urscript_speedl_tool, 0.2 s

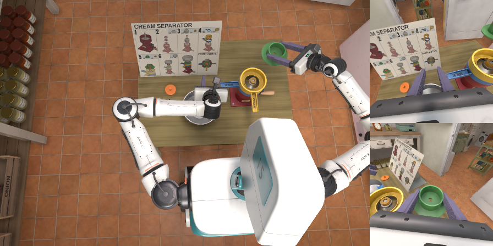R 397 991 558, -58 56 59, 71 0 70, 73. L 104 1029 439, 4 68 73, 100 0 -5, 38. Base. Camera 1979, 0 97 23, 100 0 0

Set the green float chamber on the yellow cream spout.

speedl(in_tool([0.100, -0.177, -0.089, 0.00, 0.00, 0.00]), a=5) # right
rq_move(129) # right
speedl(in_tool([-0.084, -0.191, 0.075, -0.16, 0.05, 0.13]), a=5) # left
rq_move(179) # left
set_base([0.000, 0.000, 0.00])
